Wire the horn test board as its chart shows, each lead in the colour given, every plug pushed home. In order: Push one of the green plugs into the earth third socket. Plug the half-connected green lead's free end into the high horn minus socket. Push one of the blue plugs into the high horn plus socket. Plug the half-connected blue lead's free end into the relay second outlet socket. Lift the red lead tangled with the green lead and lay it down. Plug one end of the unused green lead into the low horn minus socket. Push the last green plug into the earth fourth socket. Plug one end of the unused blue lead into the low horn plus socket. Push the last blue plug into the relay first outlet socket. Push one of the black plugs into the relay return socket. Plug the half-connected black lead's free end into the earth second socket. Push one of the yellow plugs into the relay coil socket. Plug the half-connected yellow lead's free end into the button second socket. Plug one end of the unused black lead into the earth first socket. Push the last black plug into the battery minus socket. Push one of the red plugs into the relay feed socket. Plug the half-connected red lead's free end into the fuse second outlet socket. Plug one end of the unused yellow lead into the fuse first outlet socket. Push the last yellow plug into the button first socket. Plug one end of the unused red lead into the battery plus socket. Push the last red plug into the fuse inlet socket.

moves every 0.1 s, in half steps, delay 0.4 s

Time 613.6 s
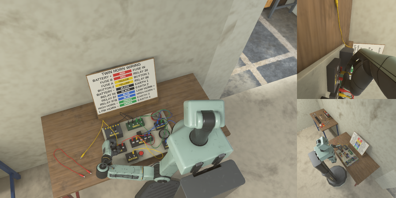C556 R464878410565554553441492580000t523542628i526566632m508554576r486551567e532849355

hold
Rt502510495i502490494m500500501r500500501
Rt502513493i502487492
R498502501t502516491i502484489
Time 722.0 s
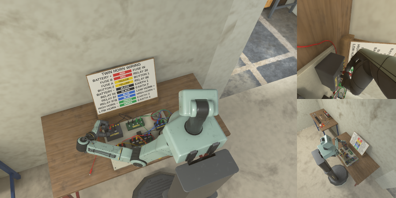C556 R451869435582549528466503594000t522543629i525565632m508554575r486552567e500839374

R496506500
hold
R503502501t504525484i506475482
hold
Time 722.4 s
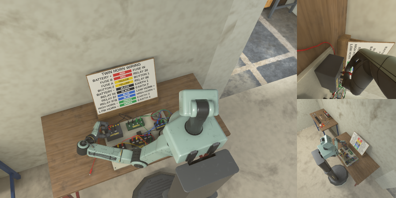C556 R449869434581549532466496594000t522543629i525566632m508554575r486552567e500839373

hold
hold
hold
hold
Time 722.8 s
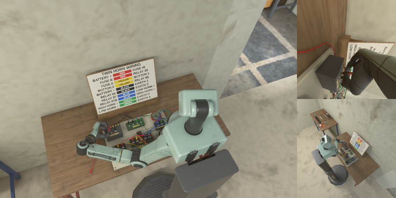C556 R449870434581549532465496594000t522543630i524566633m508554575r486552567e500839373

R501502502
R504502503
hold
R504502500
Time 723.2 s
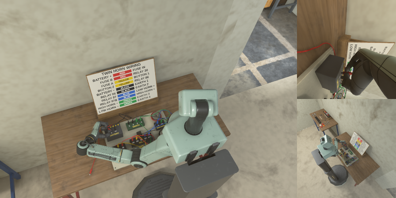C556 R449870434581549532465496594000t521543629i524566633m508554575r486552567e500839373

R505504502
hold
hold
hold
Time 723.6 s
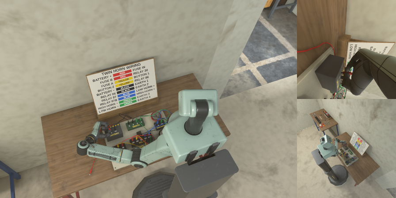C556 R450870434581550532465496594000t521543629i524566633m508554575r486552567e501839373

R504502503501500506500
R505502502499500512500
R508502503498500514500
R506502503499500516500
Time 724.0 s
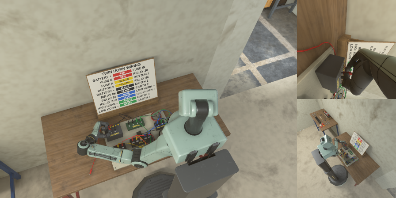C556 R450870435581550532465496594000t521543629i524566633m508554575r486552567e501839373

R507504501498500514500
R507504501498500513500
R505506502499500507500
R504508503
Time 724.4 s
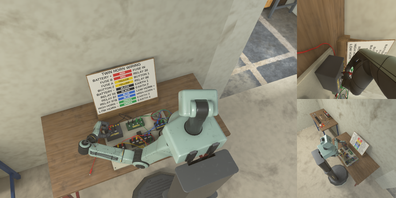C556 R450870435576557531466494594000t521543629i524566633m508554575r486552567e504841373

hold
hold
hold
R503510501
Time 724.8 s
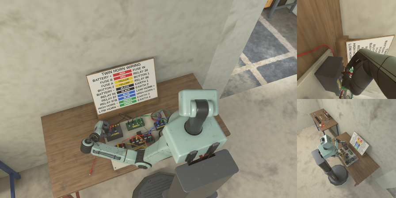C556 R451870435571563531466492594000t521544629i524566633m508554575r486552567e506842373

R504514500
R504516500
R505520502
R504522503
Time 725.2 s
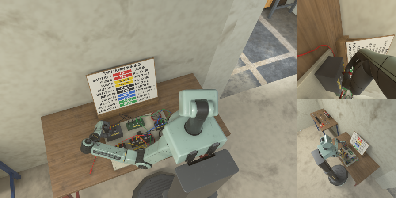C556 R451871435571563531466492594000t521544629i524566633m508554575r486552567e506842373

R501520502
R500516500
hold
hold
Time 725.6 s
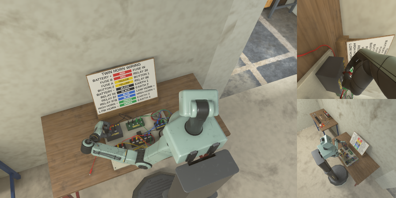C556 R451872435571563531466492594000t520544629i524566633m508554575r486552567e507842372

hold
hold
R501506502
R501500502
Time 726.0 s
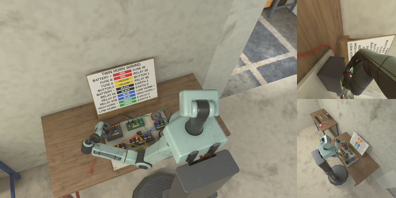C556 R451872435571563531467491594000t520544629i524566633m508554575r486552567e507842372

R500496500
hold
R500496500t505523486i506476482
Rt504521487i505478484
hold
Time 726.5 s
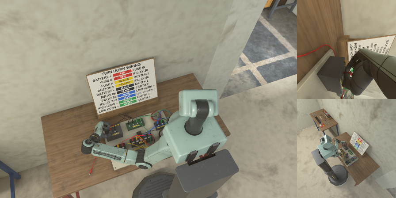C556 R451872435572563531466492594000t520544629i524566633m508554575r486552567e507842372

Rt505524485i506476482
Rt503519489i504480487
R500500500t501507497i501493496
R500504500t500499500i500501500
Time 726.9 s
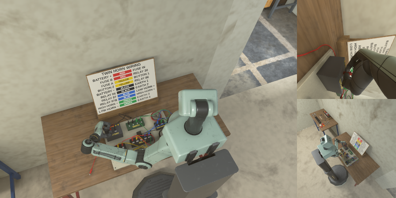C556 R451872435572562531466492594000t521544629i525566633m508554575r486552567e507842372

hold
Rt501499500i500501500
Rt501499500i500501500
Rt500497500i499503500
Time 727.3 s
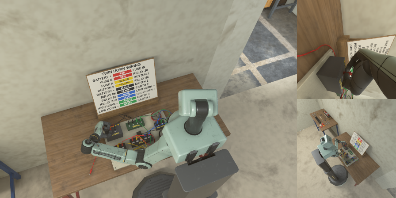C556 R451872435572562531466492594000t520543629i524566633m508554575r486552567e507842372

R497498499t500493500i499508499m500499504r500499504
R494490497t501491499i499510498m500499507r500498506
R487476496499500503500t501495499i499506498m500500507r500499506
R481462494497500508500t501500500i500502499m499500507r500499507
R480448492497500511500t500503500m499499506r500499506
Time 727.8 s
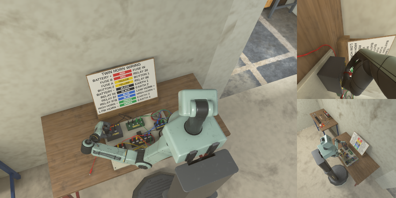C556 R451872435572562531466492594002t521540629i524569633m508554575r486552567e507842372

R480438492495500512500t500502500m500499505r500499505
R484448495496500509500m500499504
R489466497498500505500m500500502
R495484498499500503500
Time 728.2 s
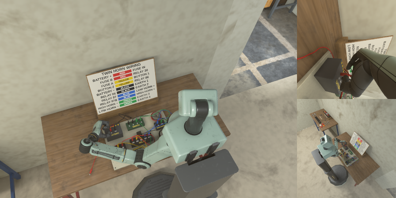C556 R448866433569566530467492594011t522535629i523577631m508553585r486549576e504841373

hold
hold
R490504498499494503500
R476508497497488506500
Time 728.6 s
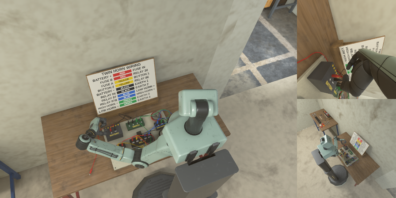C556 R444857432565571529467492594009t522536629i523577631m508552589r486549579e501840373

R456516493492480511500
R442522487489472517500
R438524471482466523500
R445526454477464530500
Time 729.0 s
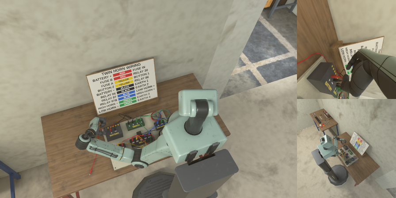C556 R442857432563572530464493593009t522536629i523577631m508552589r486549579e501840373

R461522434473468534500
R479520416467474537500
R490518406464478539500
R498516400462480540500
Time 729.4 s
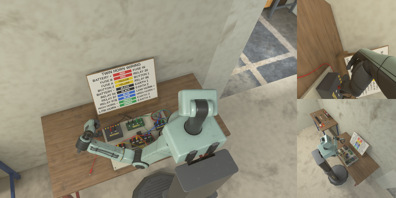C556 R429862427546583533446496584009t522537629i523577631m508552589r486549579e505841371

R501514398459482539500
R504514399458484536500
R504514408461484529500
R502512422466488526500
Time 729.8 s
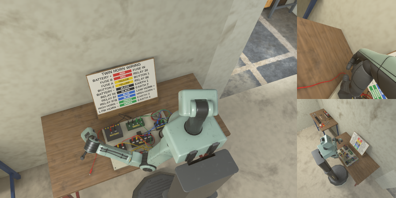C556 R423867408515597518431498573009t522537629i523577631m508552589r486549579e519847368

R502508443474492520500
R501506463483494511500
R500502482491496505500
hold
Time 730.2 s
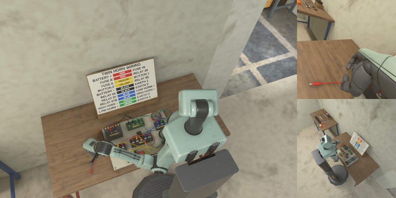C556 R423870387491599490423499564009t522536629i523577631m508552589r486549579e534850366

R502502499498500501500
hold
hold
R500504500498496501500t500499500
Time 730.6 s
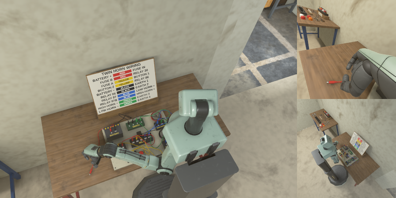C556 R423871379484597480421500561009t522536629i523577631m508552589r486549579e537850366

R497510499495490503500t501500500
R496520497492480506500t501500500
R497528495488472508500t500501500
R496536493484466508500
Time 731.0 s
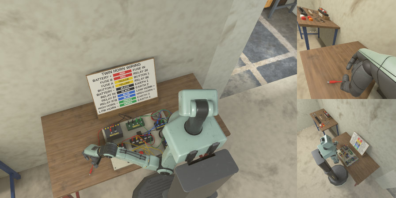C556 R423871379484596479421500561009t522536629i523577631m508552589r486549579e538850366

R495542494480462508500
R495542496481466507500
R495540496488474506500
R498532496493484504500
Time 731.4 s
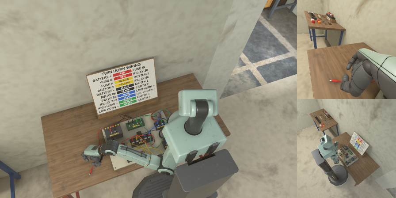C556 R422876378484594469411500546009t523537629i523577631m508552589r486549579e540850366

R501526497495492503500
R502518499
R500512500
hold
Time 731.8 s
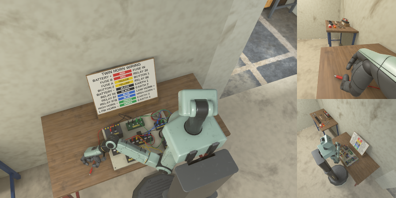C556 R421885376489589456403500525008t522537629i523577631m508552589r486549579e537850368

R500502500
hold
hold
R500504496
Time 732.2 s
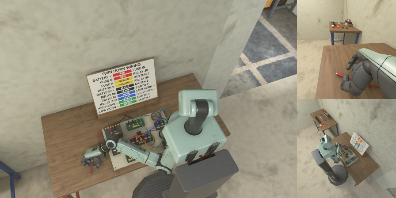C556 R421889376489588454403500523008t522537629i523577631m508552589r486549579e537850368

R497510490
R497518486502502499500
R496522484
R496522488500502500500
R497520495
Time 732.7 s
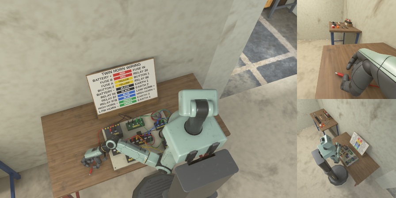C556 R421889375489588454403500523008t522537629i523577631m508552589r486549579e538850368

R499514498
R501510497
hold
R500506500
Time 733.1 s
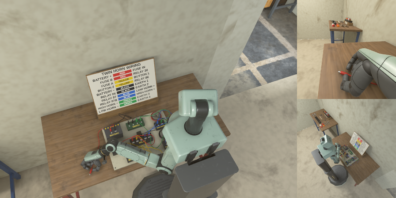C556 R420894372489588455403500524008t522537629i523577631m508552589r486549579e538850367

Rt500499501i500499500
hold
Ri500498500
Rt499504500i500495500
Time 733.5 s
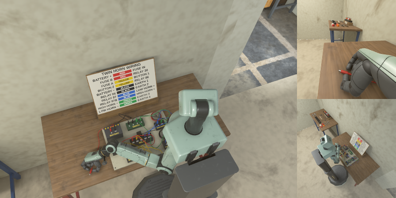C556 R420895372489588455403500524008t523537628i524576631m508552589r486549579e538850367

hold
Ri500495500
Ri500495500
Ri500495500
Rt499502501i500495500
Rt499503501i500495500
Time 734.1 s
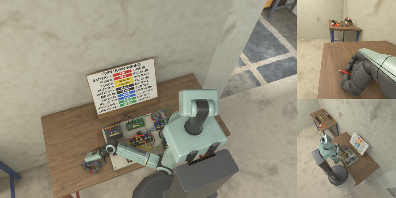C556 R420895372489588455403500524003t523540628i524571630m508552589r486549579e538850367

Rt499500501i500499500
Rt500501499i501499498
Rt500503498i501497497m500500497r500500497
Rt500505498i501495497m500500496
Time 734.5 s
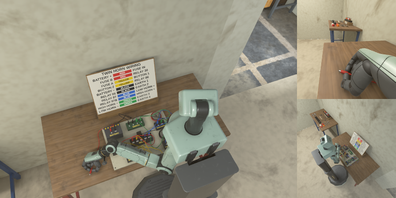C556 R420895372489588455403500524000t523541628i525566631m508552589r486549579e538850367

Rm500500496r500500496
R499500498m500500496r500500497
R499498498m500500496r500500497
R500492500t500505499i501495498m500500496r500500497
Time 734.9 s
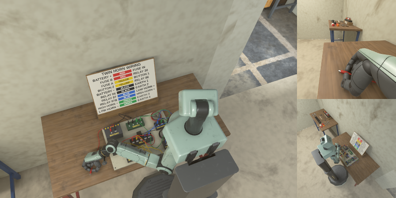C556 R420895372489588455403500524000t523542627i525565630m508552587r486549577e539850367

R500484500t500503499i500497499m500500496r500501497
R500478500t500502500i500498500m500500496r500501497
R500474500i500498499m500501498r500501498
R500470500m500500501
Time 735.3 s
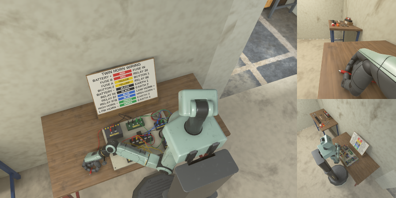C556 R420895372489588454403500524000t523542628i525566630m508553582r486549573e539850367

R500470500t500503499i500497499r500500501
R500476500
R500484500
R500492500
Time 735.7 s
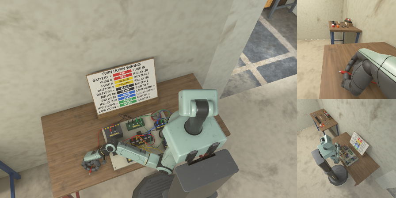C556 R420889372489588455403500524000t523542628i525566631m508553579r486550570e538850367

hold
hold
R505492506505504497500t501504498i501495497
R514480513513510495500m500501499r500501498
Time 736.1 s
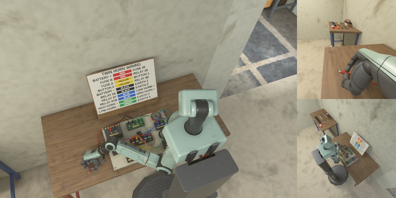C556 R420885372489588455403500524000t522542628i525566631m508553580r486550571e538850368

R525466523526516493500t501505498i501495497m500501498
R536454531536522491500t500506497i501494497m500501497r500501497
R542446537540526486500t501507497i502493497
R543444539541528483500t501509497i502492496
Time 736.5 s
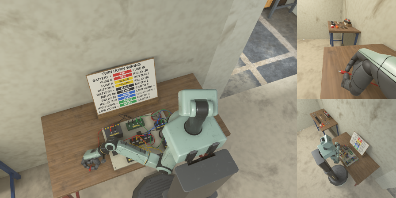C556 R422884374489591459404500528000t523542628i525565631m508553579r486550571e539850367

R545450544542528481500t501510496i501491495m500500499
R549458547544530477500i501490494
R554472548544532473500
R559486548543532471500r500501499
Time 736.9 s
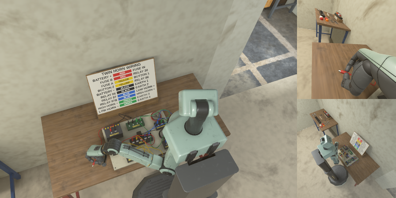C556 R430873382492599488411498545000t523542629i526565631m508554577r486551568e542850365

R561498552542532467500
R561504552538532465500
R556508547533530467500
R547512539527526470500
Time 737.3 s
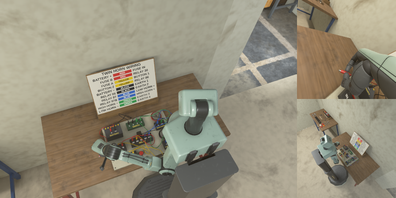C556 R443866395510597520423495564000t523543629i525565631m508554576r486551568e540850365

R533520528520518478500
R518528518513510486500
R509532509505504493500t501507497i502493496
R504530503t501504498i501495498
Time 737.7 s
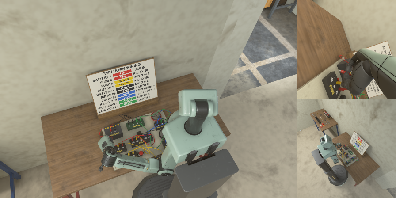C556 R456867406538585537438494578000t523543629i525565631m508554576r486552567e536850365

R502524499
R500516500i500495497
R500508500
hold
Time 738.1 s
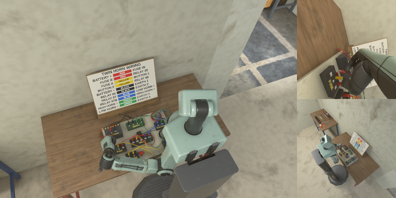C556 R459873408545580539441493581000t523543629i525565631m508554576r486552567e537850365

hold
R499506503503500492500
R501512506504500487500
R501514506502500490500
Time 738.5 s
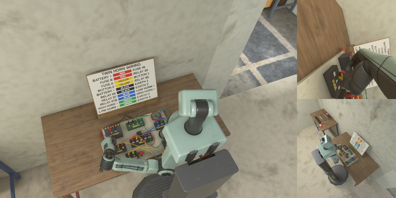C556 R459876408545580539441493580000t523542629i525565631m508554576r486552567e538850365

R501510506
R504506507
R504506507
hold
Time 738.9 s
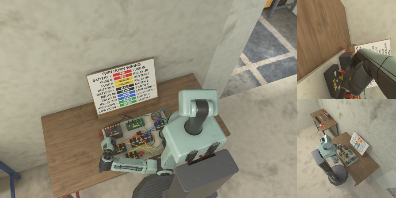C556 R459878409550577541441496580000t523542629i525565631m508554576r486552567e536850365

R501504502
hold
R500502500502500499500
R496500497504502495500
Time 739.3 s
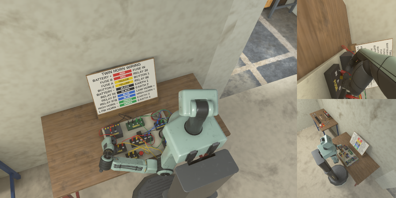C556 R460879410550577541441496580000t523542629i525565631m508554576r486552567e536850365

R492500493506502490500
R489500492509500486500t500505498
R491500491509500486500t500506498i501494497
R491500491508500489500t500507497i501493496
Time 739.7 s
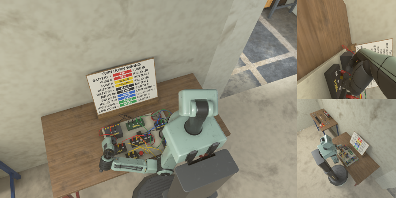C556 R460879410551575542441495581000t523542629i525565631m508554576r486552567e535850365

R491500491508500489500t501508497i502492496
R492502493509500486500t501509496i502491495
R490502494508502489500t501510495i502490494
R493502495503502494500t501510495i502489493
